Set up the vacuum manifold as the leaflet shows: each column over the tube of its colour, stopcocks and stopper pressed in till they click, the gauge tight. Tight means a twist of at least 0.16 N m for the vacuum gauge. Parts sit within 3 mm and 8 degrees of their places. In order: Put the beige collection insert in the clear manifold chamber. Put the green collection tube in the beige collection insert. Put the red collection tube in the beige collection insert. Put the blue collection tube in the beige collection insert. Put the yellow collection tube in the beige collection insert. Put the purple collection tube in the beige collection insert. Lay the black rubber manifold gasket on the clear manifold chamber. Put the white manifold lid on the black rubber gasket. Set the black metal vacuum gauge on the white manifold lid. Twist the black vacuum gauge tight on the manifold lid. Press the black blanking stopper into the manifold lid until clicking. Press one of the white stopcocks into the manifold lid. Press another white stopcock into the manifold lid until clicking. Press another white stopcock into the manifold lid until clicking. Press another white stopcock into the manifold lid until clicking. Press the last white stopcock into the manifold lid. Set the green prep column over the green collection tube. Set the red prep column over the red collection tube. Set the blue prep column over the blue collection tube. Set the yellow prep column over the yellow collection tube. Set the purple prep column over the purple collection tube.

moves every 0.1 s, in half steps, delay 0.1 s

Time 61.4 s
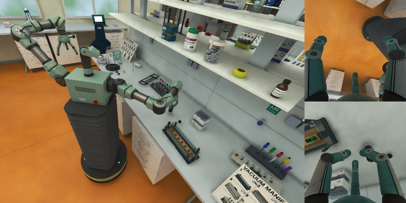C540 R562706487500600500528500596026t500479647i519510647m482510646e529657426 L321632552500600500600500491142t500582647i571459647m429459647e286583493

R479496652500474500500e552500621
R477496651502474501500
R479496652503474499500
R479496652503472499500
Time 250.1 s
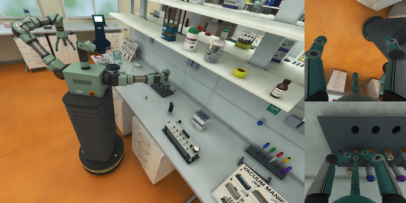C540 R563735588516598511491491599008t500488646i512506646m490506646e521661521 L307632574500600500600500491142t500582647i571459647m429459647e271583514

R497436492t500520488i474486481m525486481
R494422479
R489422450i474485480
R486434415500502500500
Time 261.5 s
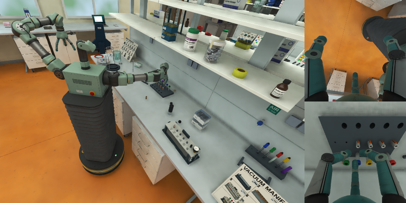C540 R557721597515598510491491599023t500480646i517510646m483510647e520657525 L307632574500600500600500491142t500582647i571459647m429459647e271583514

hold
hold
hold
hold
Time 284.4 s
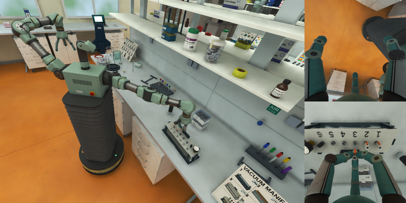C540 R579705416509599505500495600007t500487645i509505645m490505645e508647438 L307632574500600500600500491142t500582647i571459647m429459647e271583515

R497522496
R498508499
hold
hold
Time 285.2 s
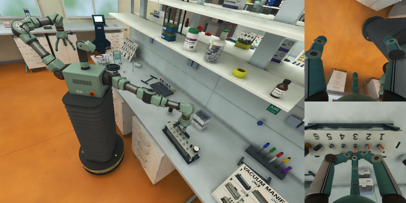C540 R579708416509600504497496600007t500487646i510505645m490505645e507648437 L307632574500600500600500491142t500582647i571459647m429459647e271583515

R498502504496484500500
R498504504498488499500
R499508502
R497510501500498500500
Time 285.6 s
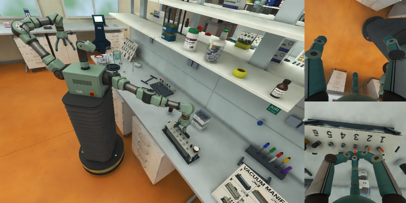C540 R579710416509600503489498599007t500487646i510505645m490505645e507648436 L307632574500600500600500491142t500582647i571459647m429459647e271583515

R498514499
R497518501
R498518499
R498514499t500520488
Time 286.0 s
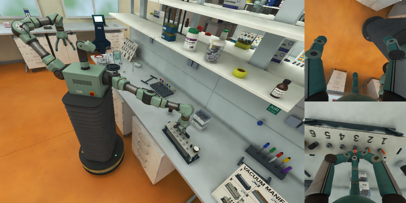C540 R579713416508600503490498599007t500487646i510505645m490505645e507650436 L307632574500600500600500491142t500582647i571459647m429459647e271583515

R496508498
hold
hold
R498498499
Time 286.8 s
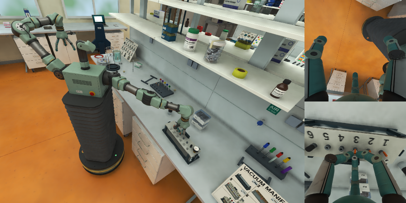C540 R579715416509600503490498599007t500487646i510505645m490505645e507652436 L307632574500600500600500491142t500582647i571459647m429459647e271583515

R496510500
R496514498
R498520499t500522486i482484486m518486487
R500526500t500525484i480483484m521485484
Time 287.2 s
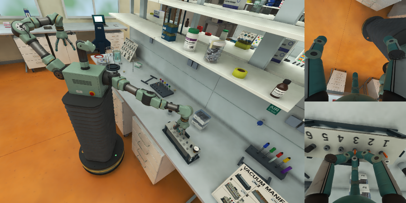C540 R578716416509600502490498599007t500487645i509505645m490505645e507652436 L307632574500600500600500491142t500582647i571459647m429459647e271583515

R500526500t500523486i473485478m528485477
R500520500
R500506500
R502490501t500518490i480488485m521487485
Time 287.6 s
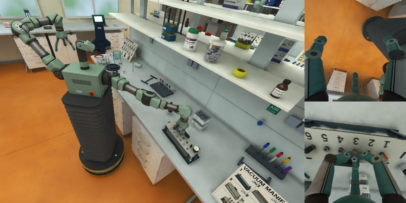C540 R578716416509600502490499599006t500487645i507506644m491506645e507653436 L306632574500600500600500491142t500582647i571459647m429459647e271583515

R502488501t500506497i493495496m508495496
R500488500t500499500i501500500m499500500
Rt500498500i501500500m498501500
Rt500498499i501501499m498501499
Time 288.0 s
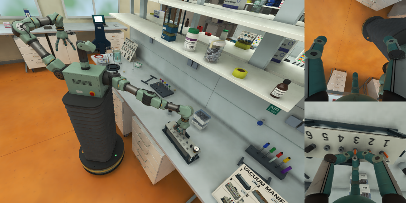C540 R579715416508600503490498599011t500485646i510507645m489507646e507652436 L308631574500600500600500491142t500582647i571459647m429459647e271583515

Rt500499499
hold
hold
hold
hold
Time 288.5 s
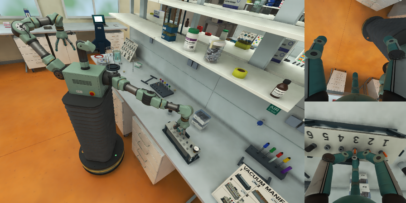C540 R579715416509600503490498599013t500484645i511507644m488507645e507652436 L307632574500600500600500492142t500582647i571459647m429459647e271583515

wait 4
R498496499
R497484501
R497468501t500501500
R497450501
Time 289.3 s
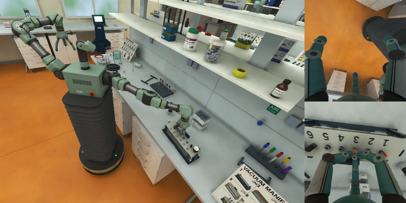C540 R579714416508600503490498599013t500484645i511507644m488507645e507650436 L307632574500600500600500491142t500582647i571459647m429459647e271583515

R497442505t500500501i501501501m499500501
R493450528t500498501i503501501m497501501
R487468558t500498501i504502502e471472468
R481484589501500498500t500498501i504501502
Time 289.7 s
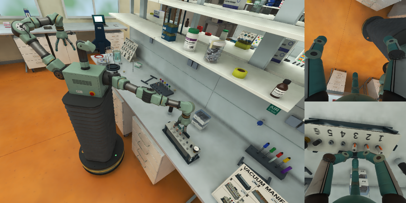C540 R578705419508600502490499599015t500484646i512508645m486508646e504644434 L307632574500600500600500491142t500582647i571459647m429459647e271583515

R477494611i503501501m498501501
R476498626
R473502636503500499500t500499500
R472506642e500502500
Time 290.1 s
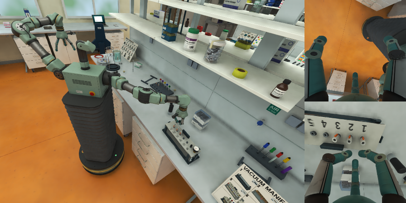C540 R575705439509600502490499599020t500482646i515509646m484509646e500641429 L307632574500600500600500492142t500582647i571459647m429459647e271583515

R471508649505500498500i501500500e510510507
R473508650e520510519
R471506649e525512526
R470508648503500499500
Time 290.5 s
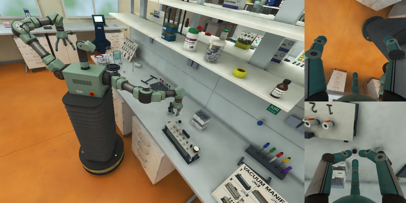C540 R570706465511599504490497599021t500481646i516509646m484509647e502642432 L307631574500600500600500491142t500582647i571459647m429459647e271583515

R472506649
R471508649503500499500
R472508649503502499500e547516563
R472508649504502497500e548518570
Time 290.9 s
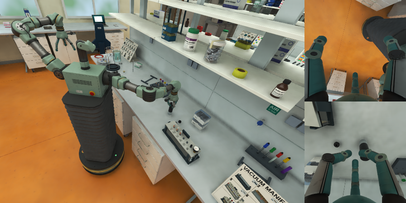C540 R566708491511599505490496599021t500481646i516509646m484509647e510644441 L307632574500600500600500491142t500582647i571459647m429459647e271583515

R472506649t500499500m499501500e550522580
R471506646
R470506648503500499500
R471508646504500497500
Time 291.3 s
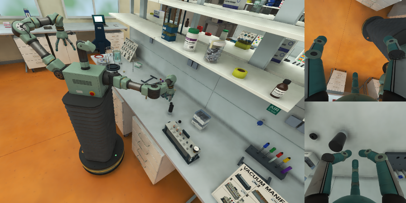C540 R561710518512599506491495599022t500481646i516509646m483510647e519647457 L307632574500600500600500491142t500582647i571459647m429459647e271583515

R472508649
R472506647
R472506649503500499500
R471506646504500497500
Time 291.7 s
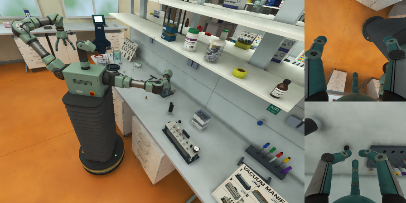C540 R556712545513599507491494599022t500481646i516509646m483510647e525651477 L307632574500600500600500491142t500582647i571459647m429459647e271583514

R470508648i501501500
R471506646
R471508646504500497500
R471506644e484522641
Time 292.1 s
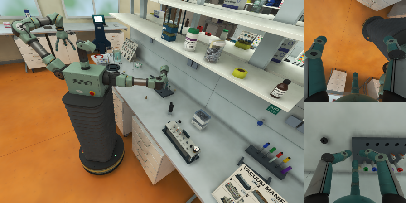C540 R552714571514599508491493599023t500481646i517510646m483510647e526657501 L307632574500600500600500491142t500582647i571459647m429459647e271583514

R471508644e471516640
R474508639502500496500
R473512632502500496500
R477516620
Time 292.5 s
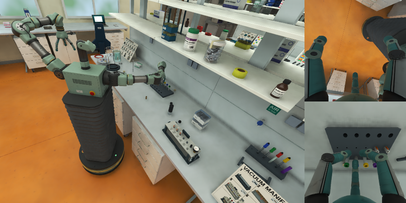C540 R547716597514599509491492599023t500481646i517510646m483510647e520659526 L307632574500600500600500491142t500582647i571459647m429459647e271583514

R479520606504500497500
R482522578
R487522549
R494514522
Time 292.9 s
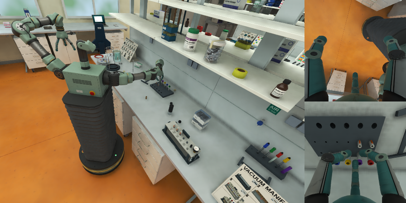C540 R544720615515598510491491599023t500481646i517510646m483510647e511662542 L307632574500600500600500491142t500582647i571459647m429459647e271583514

R497506505
hold
hold
hold
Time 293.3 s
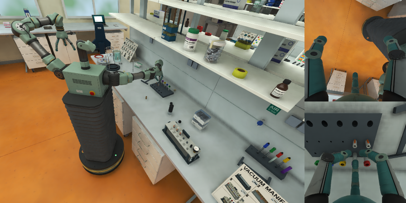C540 R544722616516598510491491599023t500481646i517510646m483510647e510662544 L307632574500600500600500491142t500582647i571459647m429459647e271583514

hold
hold
R497496496
R497494496
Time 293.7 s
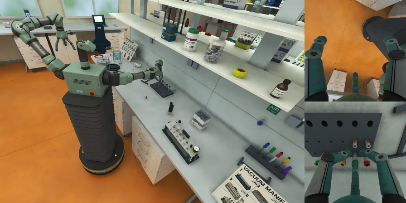C540 R544722617516598511491491599023t500481646i517510646m483510647e510662544 L307632574500600500600500491142t500582647i571459647m429459647e271583514

hold
hold
R497496496
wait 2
R497514496
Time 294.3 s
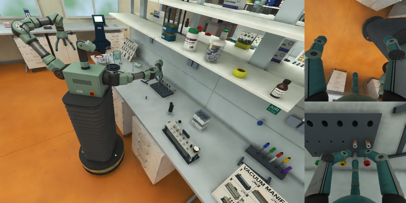C540 R544722616516598511491491599023t500481646i517510646m483510647e511662543 L307632574500600500600500491142t500582647i571459647m429459647e271583514

R497530496
R497542496
R496542498
R498542499t500503499i496498498m505497498
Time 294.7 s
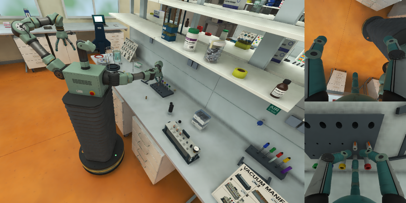C540 R544727616516598510491491599023t500481646i517510646m483510647e510665544 L307632574500600500600500491142t500582647i571459647m429459647e271583514

R497538496t500501500i499499500m501499500
R497530496t500503499i496498499m504498498
R497518496t500506498i493496497m507496497
Rt500499501i501500501m498501501
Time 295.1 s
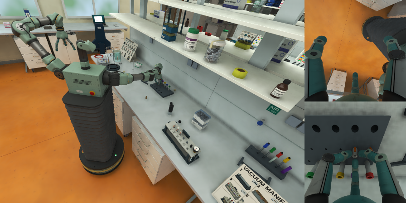C540 R544734616516598510491491599017t500483646i514508645m486508645e509669544 L307632574500600500600500491142t500582647i571459647m429459647e271583514

R497500496i503502502m496502502
Rm495503502
Rt500504501i497498501m503498501
Rt500505500m504498500
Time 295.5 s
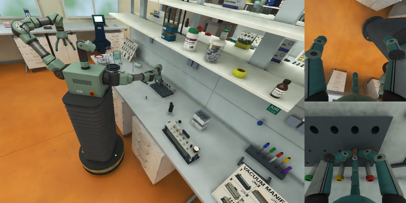C540 R544735616516598511491491599020t500482647i515509647m484509646e509669544 L307632574500600500600500491142t500582647i571459647m429459647e271583514

Rt500506500i495497500m504497500
Rt500503499i497499499m502498499
Rt500506497i493496496m507496496
Rt500509495i489494493m512493493
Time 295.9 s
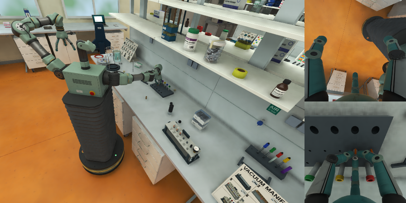C540 R544735616516598511491491599011t500487647i511507647m488507647e509669544 L307632574500600500600500491142t500582647i571459647m429459647e271583514

R498496499t500510495i488493493m513493493
Ri489493493
Ri490493494m511493494
Rm510493494
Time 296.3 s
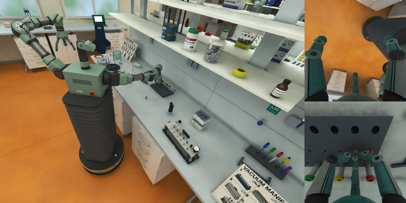C540 R544735616516598511491491599008t500488646i510506646m490507646e509669545 L307632574500600500600500491142t500582647i571459647m429459647e271583514

hold
hold
R497482496t500515491i482489488m518489488
R497464496t500523485i474483478m527483478
R499448493t500524485i473483478
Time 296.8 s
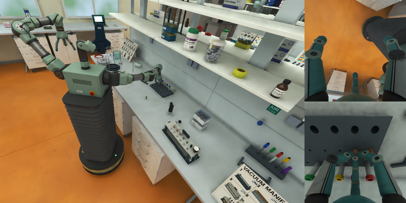C540 R544733616516598510491491599007t500489646i510506645m491507645e509668544 L307632574500600500600500491142t500582647i571459647m429459647e271583514

R498442486
R504452455
R508466424500502500500
R514482389499502502500
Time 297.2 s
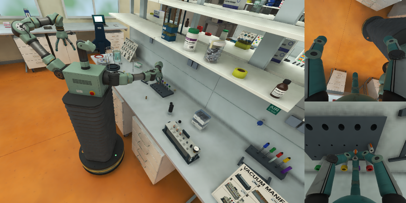C540 R545725611516598511491491599006t500489646i509506645m491507645e515664536 L307632574500600500600500491142t500582647i571459647m429459647e271583514

R516488368
R519492353498502504500
R520494347
R519494344
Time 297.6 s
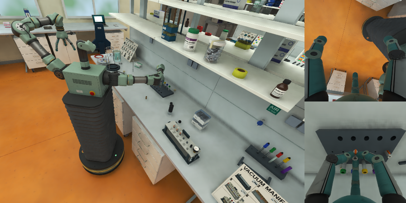C540 R548724586515598510492491599006t500489646i509506645m491507645e524661511 L307631574500600500600500491142t500582647i571459647m429459647e271583514

R519494344498502504500
R517496352i474482478m526482478
R515496365498502504500
R512496394
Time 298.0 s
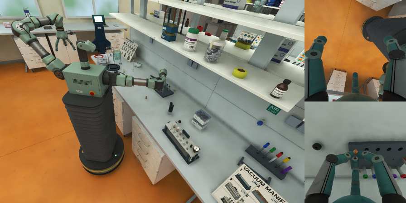C540 R552724560514599509493492599006t500489646i509506645m491506645e526653487 L307632574500600500600500492142t500582647i571459647m429459647e271583514

R508496426
R503496462e498496472
hold
hold
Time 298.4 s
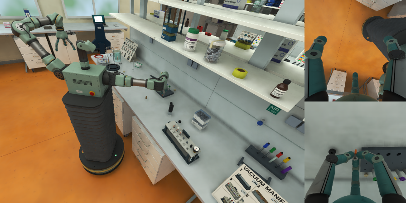C540 R553723551513599509493492599006t500489646i509506645m491506645e525651479 L307632574500600500600500492142t500582647i571459647m429459647e271583514

R498496499498502499500
Rt500524485i475482479m525482479
hold
B499499500
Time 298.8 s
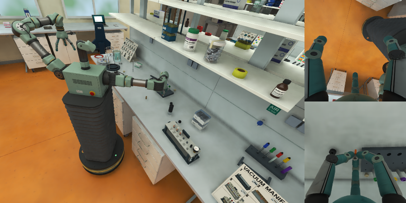C540 R553723551514599508494493600006t500489646i509506645m491506645e525651480 L307632574500600500600500491142t500582647i571459647m429459647e271583514

B493494500
B481485500
B469476499
B462471499
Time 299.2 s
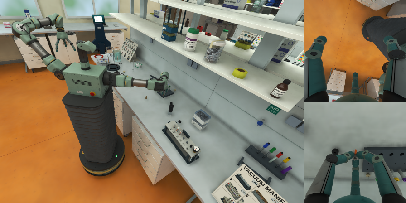C540 R556723545514599507494494600006t500489646i509506645m491506645e530651472 L310633569500600499600500491142t500582647i571459647m429459647e276583506

B461471499
B467475499
Ri475481479m525481479 B479484499
hold
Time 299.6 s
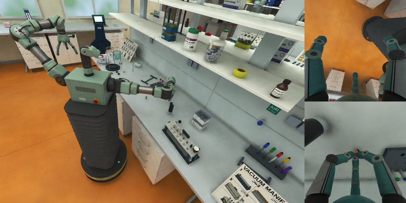C540 R569724525513599509495492600006t500488646i510506645m491506645e539651457 L324630549499600501600501491142t500582647i571459647m429459647e285583493

hold
hold
hold
R507500486502500501500
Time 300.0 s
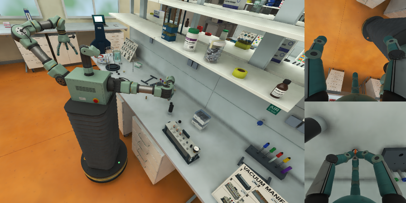C540 R565723531514599507494493600006t500488646i510505645m491506645e539651458 L319633555500600499600500491142t500582647i571459647m429459647e285583493

hold
hold
hold
hold
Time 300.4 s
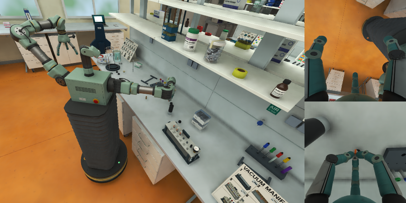C540 R568724527513599509494492600006t500488646i510505645m491506645e539651457 L322631551499600500600501491142t500582647i571459647m429459647e285583493

hold
hold
hold
R501482494t500524484i476482479m524481479 L500496491
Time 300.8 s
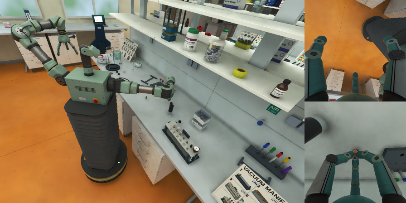C540 R567723529514599508494493600006t500488646i510505645m491506645e539651457 L321632553500600499600500491142t500582647i571459647m429459647e285583493

R501468494
R506456487
R515456474
R533460447
